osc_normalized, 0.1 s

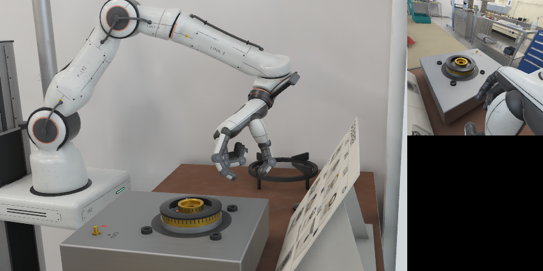R 624 -34 132, 26 -32 -91, -75 -66 2, 34, tips 22 28 162, 22 105 163, 9 62 105, -14 57 94, -30 55 85. Base. Camera 950 -1118 514, -36 90 -24, 93 36 -4

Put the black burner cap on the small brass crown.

[0.077, 0.117, -0.063, 0.000, -0.002, 0.029, 0.50, 0.000, 0.000, 0.000, 0.000, 0.000, 0.000, 0.000, 0.000, 0.000, 0.000, 0.000, 0.000, 0.000, 0.000, 0.000, 0.000, 0.000, 0.000]
